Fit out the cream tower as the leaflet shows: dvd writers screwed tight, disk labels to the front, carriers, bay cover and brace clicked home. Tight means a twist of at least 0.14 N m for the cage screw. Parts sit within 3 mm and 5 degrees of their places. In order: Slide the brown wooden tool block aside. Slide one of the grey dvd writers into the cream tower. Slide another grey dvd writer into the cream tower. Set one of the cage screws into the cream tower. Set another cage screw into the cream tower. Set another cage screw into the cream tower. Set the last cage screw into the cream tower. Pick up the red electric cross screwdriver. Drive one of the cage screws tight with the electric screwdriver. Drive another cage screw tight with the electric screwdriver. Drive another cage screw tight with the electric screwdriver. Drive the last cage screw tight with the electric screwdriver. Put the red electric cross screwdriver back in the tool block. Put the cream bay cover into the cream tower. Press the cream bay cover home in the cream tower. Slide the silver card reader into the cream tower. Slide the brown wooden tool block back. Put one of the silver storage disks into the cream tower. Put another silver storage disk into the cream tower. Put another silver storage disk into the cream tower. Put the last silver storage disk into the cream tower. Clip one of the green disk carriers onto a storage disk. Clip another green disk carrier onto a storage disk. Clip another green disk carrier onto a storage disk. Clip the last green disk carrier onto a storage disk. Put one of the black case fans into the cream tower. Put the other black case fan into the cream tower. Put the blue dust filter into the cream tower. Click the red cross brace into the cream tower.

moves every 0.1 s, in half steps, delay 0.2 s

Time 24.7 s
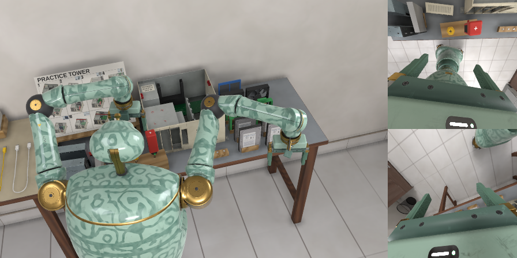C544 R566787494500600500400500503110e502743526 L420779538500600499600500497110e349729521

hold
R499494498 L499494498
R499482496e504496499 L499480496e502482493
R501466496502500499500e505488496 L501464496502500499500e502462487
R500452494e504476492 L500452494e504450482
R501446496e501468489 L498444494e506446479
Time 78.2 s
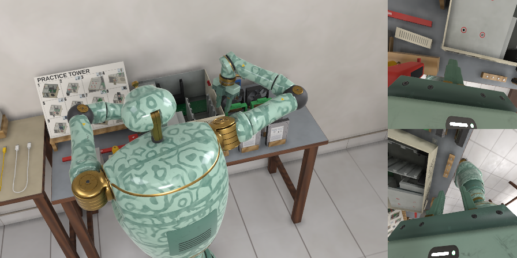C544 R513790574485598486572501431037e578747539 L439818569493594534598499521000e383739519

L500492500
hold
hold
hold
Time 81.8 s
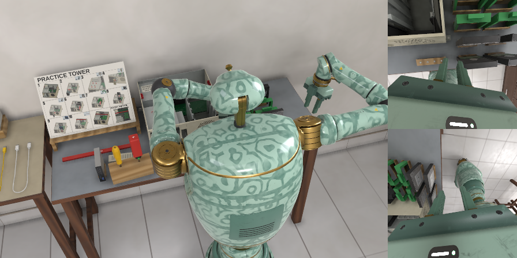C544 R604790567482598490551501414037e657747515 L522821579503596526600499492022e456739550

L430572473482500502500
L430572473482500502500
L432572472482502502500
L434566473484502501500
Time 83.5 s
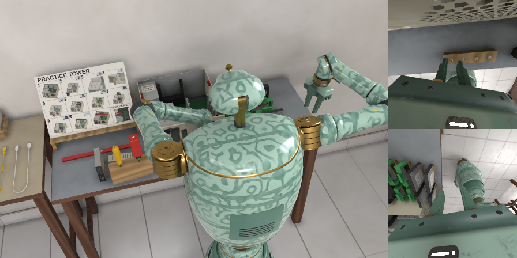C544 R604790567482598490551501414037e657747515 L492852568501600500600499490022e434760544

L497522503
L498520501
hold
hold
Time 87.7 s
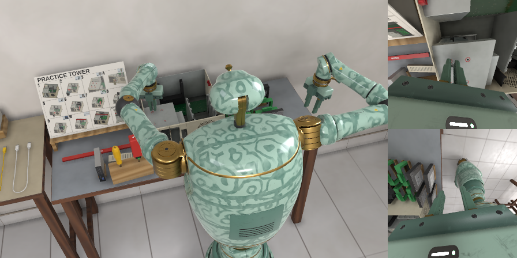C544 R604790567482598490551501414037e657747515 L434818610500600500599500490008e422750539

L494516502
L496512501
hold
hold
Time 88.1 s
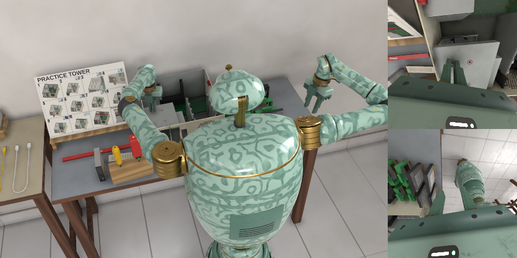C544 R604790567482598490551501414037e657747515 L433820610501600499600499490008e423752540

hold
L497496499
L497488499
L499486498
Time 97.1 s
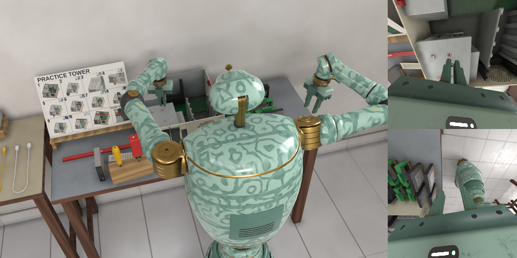C544 R604790567482598490551501414037e657747515 L445814611501600499599499489008e427748542

hold
hold
hold
hold
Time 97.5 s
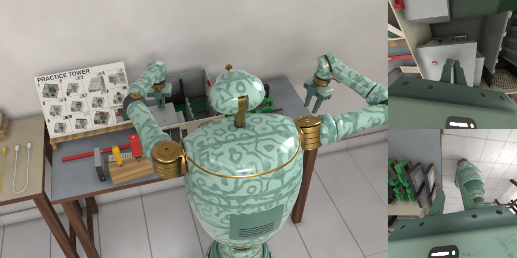C544 R604790567482598490551501414037e657747515 L444818612500600500599500489008e428750543

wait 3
L500506500500498500500
L500510500
L500510500
L500510500
L500508500
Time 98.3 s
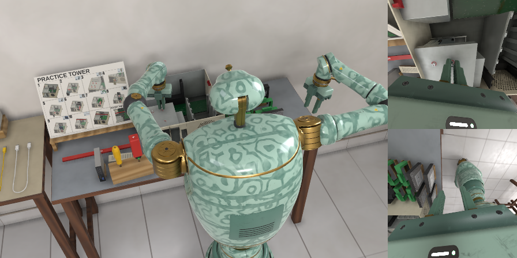C544 R604790567482598490551501414037e657748515 L444819613500600500600500490008e429751543

L499508498e503496503
Le500496500
hold
hold
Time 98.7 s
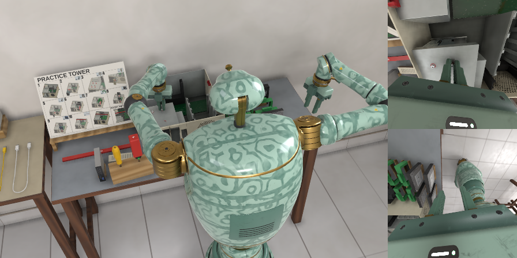C544 R604790567482598490551501414037e657747515 L444821613500600500600500490008e429752543

L499500498500500500510
hold
hold
hold
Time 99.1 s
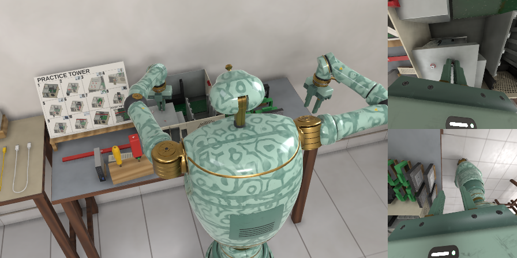C544 R604790567482598490551501414037e657747515 L444821613500600500600500490008e429752543

L502494499
L507470496
L516446491500500500504
L544448473
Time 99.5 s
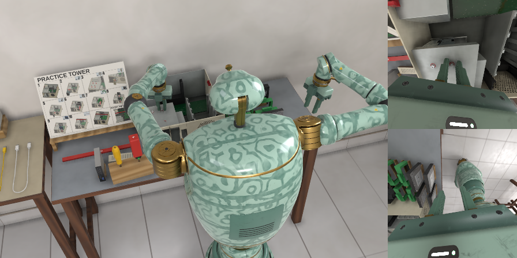C544 R604790567482598490551501414037e657747515 L444821612500600500600500490018e429751543

L571464453
L585478444
L587484444e501462496
L589488443e508466499
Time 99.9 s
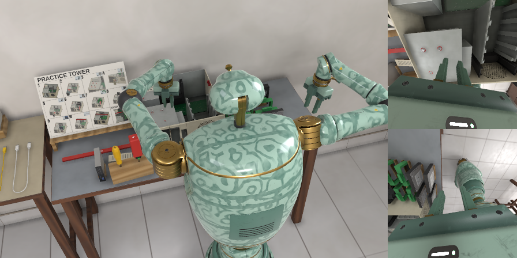C544 R604790567482598490551501414037e657747515 L455811605500600500600500490022e425744541

L589490443
L589494443
L591496444
L591500444
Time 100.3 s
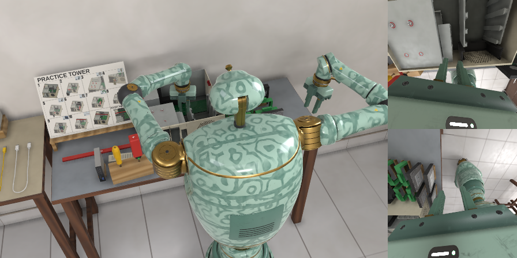C544 R604790567482598490551501414037e657748515 L474809593500600500600500490022e426737540

L589508443
L585524444499500498500
L578540451
L563562460
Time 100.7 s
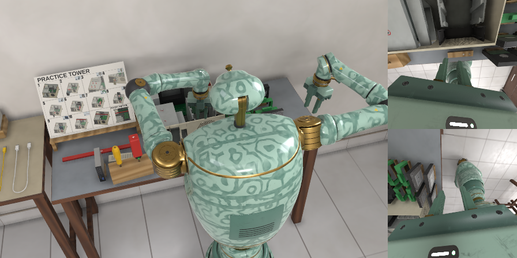C544 R604790567482598490551501414037e657748515 L491809582500600500600500490022e434733543

L547582470
L528594482
L514600491
L505602496
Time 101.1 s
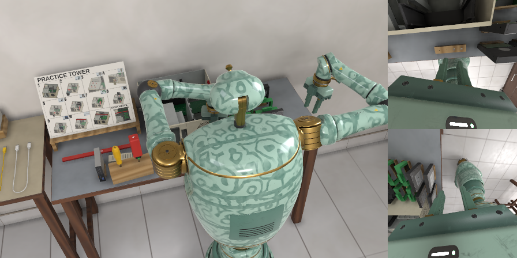C544 R604790567482598490551501414037e657748515 L506825573500600499600500490022e443739547

L500600500
L498582501
L498560501
L498532501
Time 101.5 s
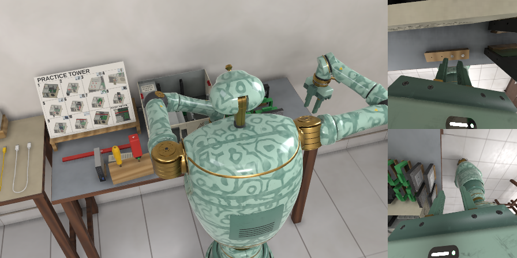C544 R604790567482598490551501414037e657748515 L507846572500600499600500490022e447754549

hold
hold
hold
hold
hold
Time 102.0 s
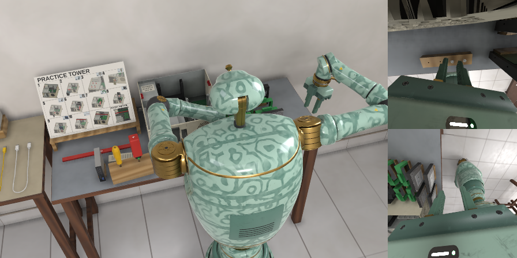C544 R604790567482598490551501414037e657748515 L507852572501600500600499490022e448760549

hold
L499500498
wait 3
L500508500
L500518500
L500522500
L500518500
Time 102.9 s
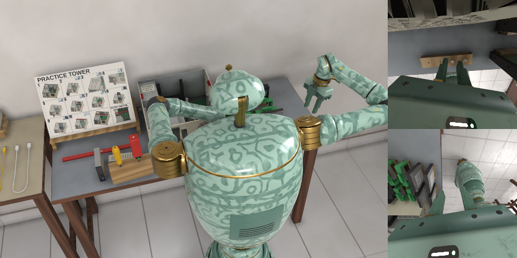C544 R604790567482598490551501414037e657748515 L507853572501600500600499490022e448761549

hold
L500502500
L500500500500500500478
hold
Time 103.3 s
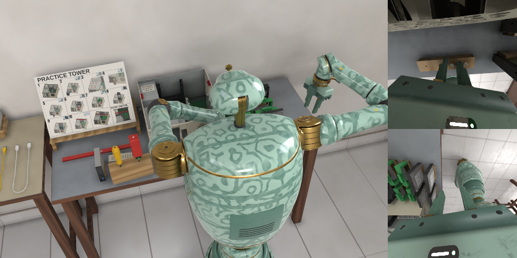C544 R604790567482598490551501414037e657748515 L507857572501600499600499490022e449764548

hold
hold
hold
hold
L498478501
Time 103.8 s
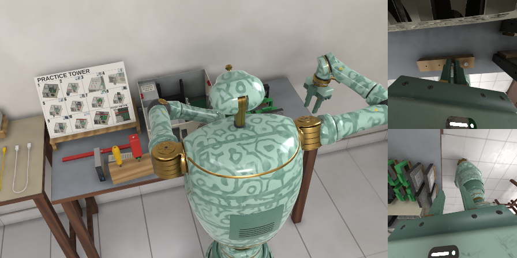C544 R604790567482598490551501414037e657748515 L507857572501600499600499490008e449764548

L492452503
L478426505
L467410509e463430496
L462402513
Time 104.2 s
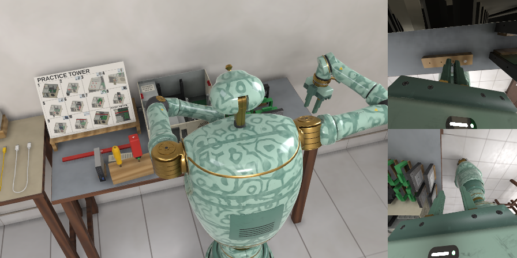C544 R604790567482598490551501414037e657748515 L506850573501600500600499490008e448760549

L458400514
L452402514
L445408518
L434420522
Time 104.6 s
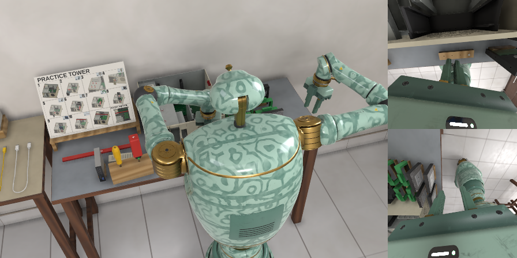C544 R604790567482598490551501414037e657747515 L497829576501600500600499490008e438745547

L420432526
L409450530
L403466532
L399482533
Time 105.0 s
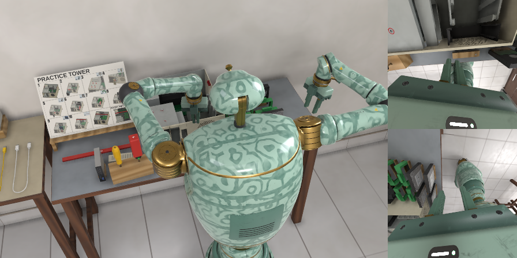C544 R604790567482598490551501414037e657747515 L484814580501600500600499490008e427735541

L398494534
L399508533
L407520531
L435538521
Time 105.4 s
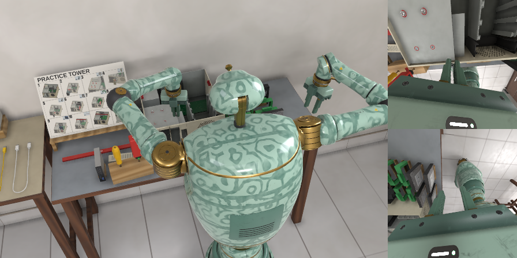C544 R604790567482598490551501414037e657747515 L460809589501600499600499490008e417736534

L468548511
L489534504
hold
hold
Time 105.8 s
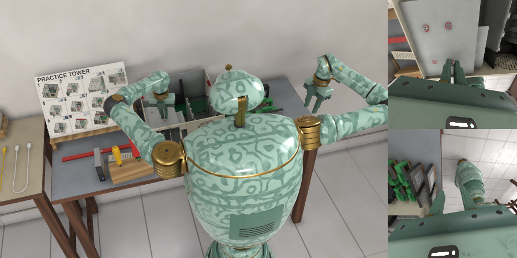C544 R604790567482598490551501414037e657747515 L448818593501600499600499490008e413743532

hold
hold
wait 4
L502504499
L501508497
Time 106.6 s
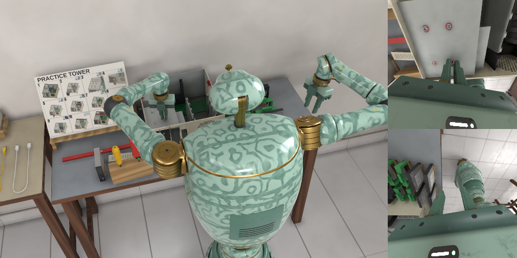C544 R604790567482598490551501414037e657747515 L448818593501600500600499490008e413743532

L501510497
L499508498
L500508500
L500508500
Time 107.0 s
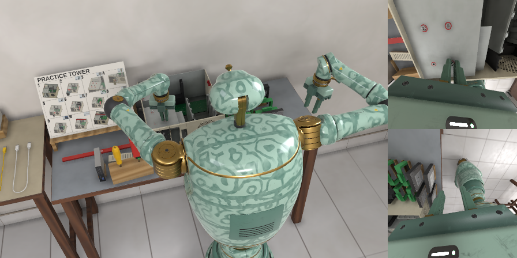C544 R604790567482598490551501414037e657747515 L448820593501600500600499490008e413744533

hold
hold
hold
L500500500500500500510
hold
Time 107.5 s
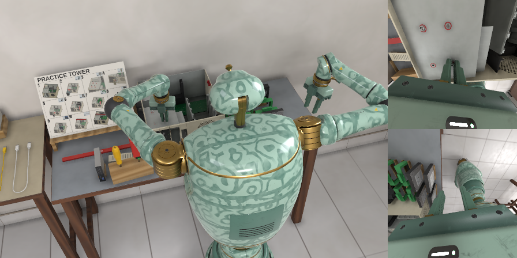C544 R604790567482598490551501414037e657747515 L448821593501600500600499490008e413745533

hold
hold
L503484497
L509456495
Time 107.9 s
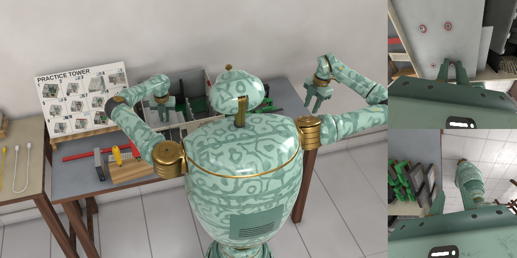C544 R604790567482598490551501414037e657747515 L448821593501600499600499490018e413745533

L530438490500500500504
L561440482e520454508
L585450476e530456515
L595460475e538462519
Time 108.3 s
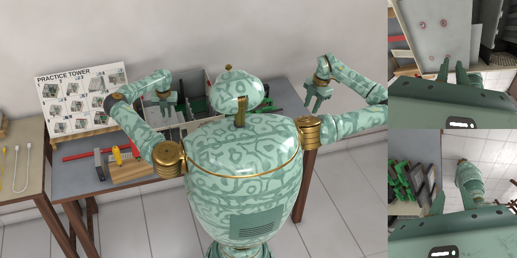C544 R604790567482598490551501414037e657747515 L453812592501600500600499491018e413741532

L599470474
L600478471
L600496471
L596516472
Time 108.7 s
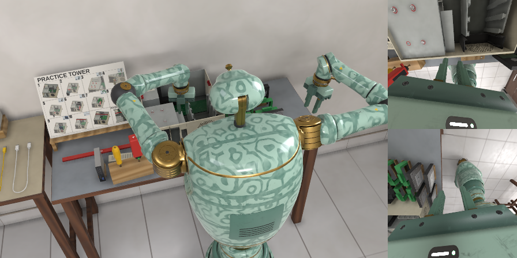C544 R604790567482598490551501414037e657747515 L471804587500600500600500491022e421732536

L590540474
L578560476
L565574480
L554586484
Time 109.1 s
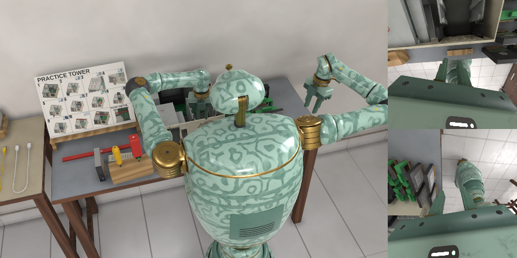C544 R604790567482598490551500414037e657747515 L494810580500600499600500490022e434731542

L544594487
L540596489
L539596489
L537596490
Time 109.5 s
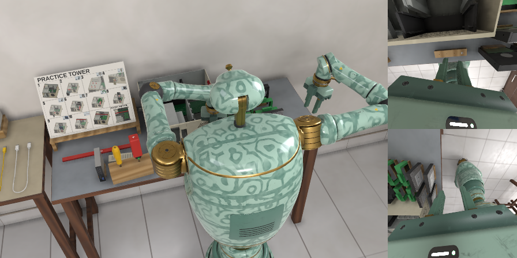C544 R604790567482598490551501414037e657747515 L506829576500600499600500491022e444742548

L533586491
L525570494
L516544497
L506518498
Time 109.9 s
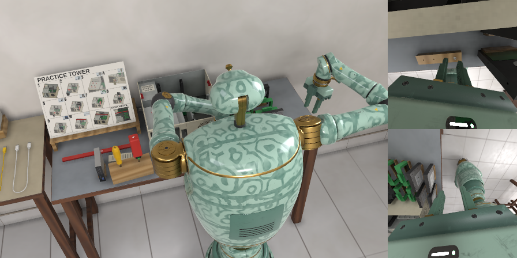C544 R604790567482598490551501414037e657747515 L514848574500600498600500491022e454757550

hold
hold
hold
hold
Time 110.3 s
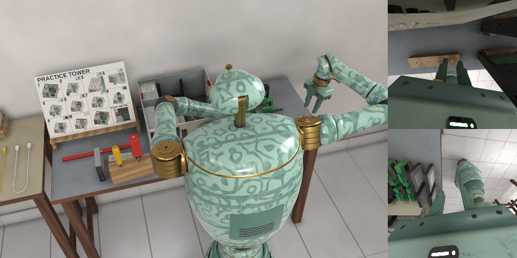C544 R604790567482598490551501414037e657747515 L515852573501600499600499490022e456761549

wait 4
L498510501
L498520501
L500522500e508510499
L500518500
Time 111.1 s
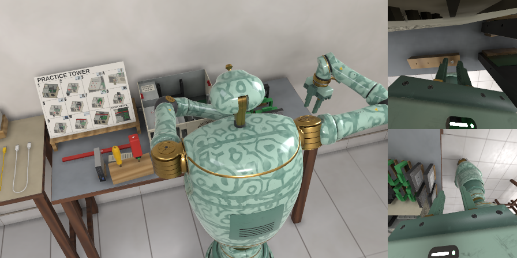C544 R604790567482598490551501414037e657747515 L515854574501600499600499491022e456762549

L500510500
hold
hold
L500500500500500500478
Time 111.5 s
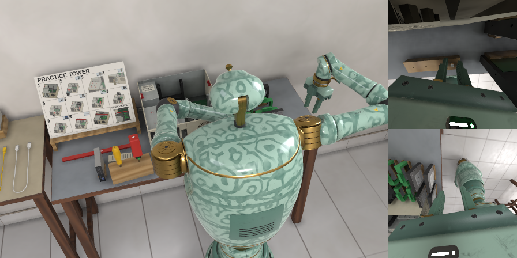C544 R604790567482598490551501414037e657747515 L515857574501600499600499490022e458764549

hold
hold
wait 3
L497476499
L496450499
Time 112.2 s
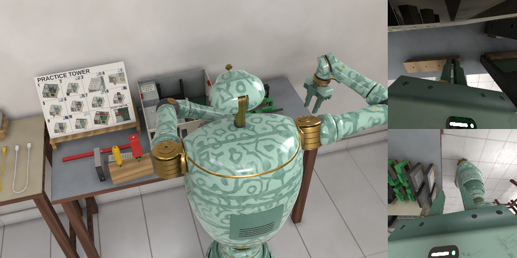C544 R604790567482598490551501414037e657747515 L515857574501600499600499491008e458764549

L488424502
L482408504
L478398503
L474396504
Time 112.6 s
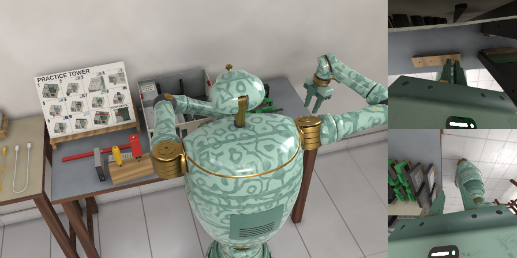C544 R604790567482598490551501414037e657747515 L514847574501600500600499490008e454757550

L466400505
L456404506
L439416512
L423432515
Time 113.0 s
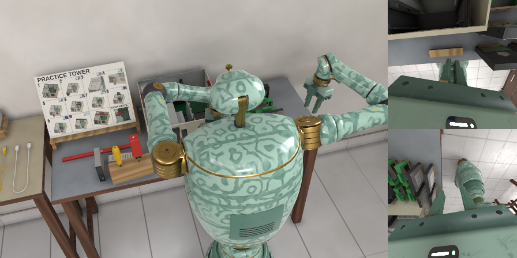C544 R604790567482598490551501414037e657747515 L508825575501600500600499490008e446742548

L409454518
L399472519
L395486520
L395494520
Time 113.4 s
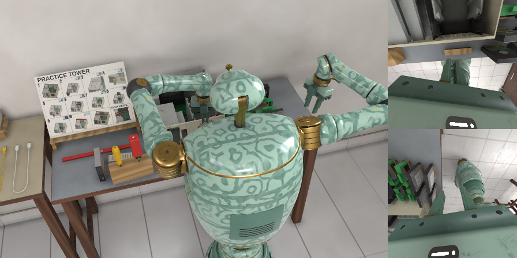C544 R604790567482598490551501414037e657747515 L492811579501600500600499490008e433733543

L395498520
L395500520
L393502521
L395504520
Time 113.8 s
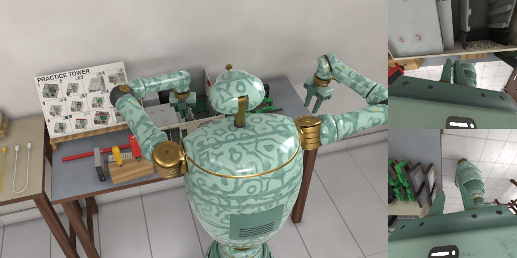C544 R604790567482598490551501414037e657747515 L469809584501600499600499490008e418735535

L399510521
L407520518
L434536511e486518490
L466544507e495520497
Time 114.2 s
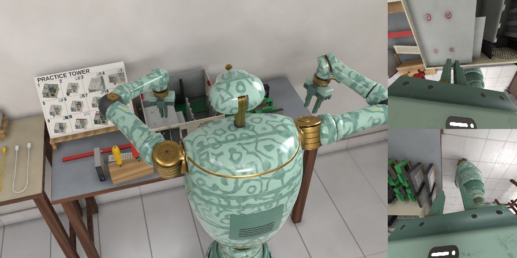C544 R604790567482598490551501414037e657747515 L446810589501600499600499490008e409739528

L489530504
hold
hold
hold
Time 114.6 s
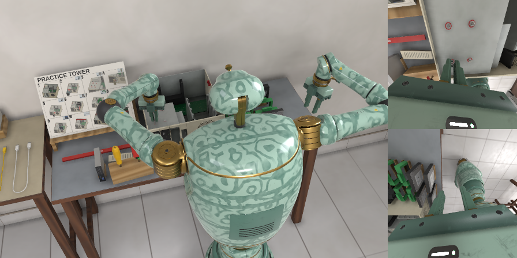C544 R604790567482598490551501414037e657748515 L437818591501600499600499490008e407743527

hold
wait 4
L499504498
L499510498
L499510498
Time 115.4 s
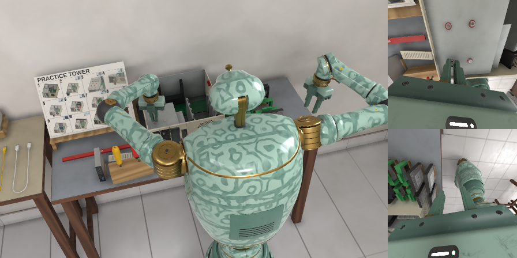C544 R604790567482598490551501414037e657748515 L437818591500600499600499490008e407743527

L500508500
L502508499
L502508499
L500504500500502500500
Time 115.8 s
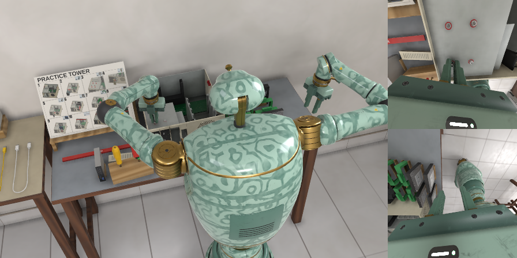C544 R604790567482598490551501414037e657748515 L437820591500600499600499490008e407744527

hold
hold
L499498498500500500510
hold
